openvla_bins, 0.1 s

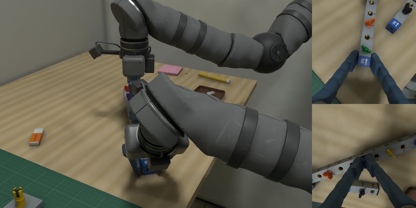R -50 24 748, -1 89 46, 1 -46 89, 4. L -17 122 610, -12 46 88, 98 -8 18, 24. Camera 1207, 1 -89 -46

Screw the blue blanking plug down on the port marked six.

128 128 128 128 163 146 0 128 128 128 128 128 128 0
